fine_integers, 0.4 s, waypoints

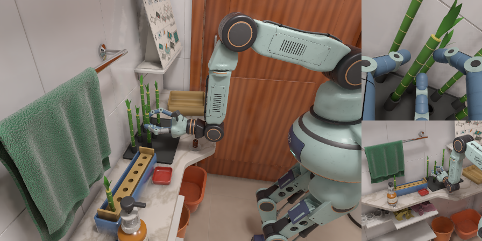R 628 22 126, 100 -6 0, -6 -100 0, 35, tips 0 -25 146, 23 13 146, -22 13 147. Base. Camera 420 768 594, 10 -85 -51, -99 -12 1
62791,2242,12586,21895,-659,21851,3530,0,-2545,14616,2261,1271,14644,-2207,1287,14656,0,0,0

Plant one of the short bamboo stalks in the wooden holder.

62780,2244,12592,21908,-656,21847,3032,0,-2345,14716,2061,1171,14744,-1911,1112,14746,1,-16,0
